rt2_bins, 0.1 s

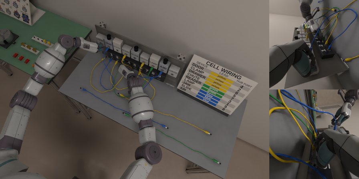R 1007 127 80, 79 11 -60, 3 98 21, 0, tips 25 44 133, 30 72 135, 9 56 78. L 1001 355 212, 78 2 -62, -2 100 0, 0, tips 24 -49 133, 28 -66 135, 9 -54 85. Base. Camera 365 -266 1279, 37 20 -91, 46 -89 0

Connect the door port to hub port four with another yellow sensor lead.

0 129 128 128 128 128 128 255 128 128 128 128 128 128 128 128 128 128 128 128 128 128 128 255 128 128 128 128 128 128 128 128 128 128 128 128
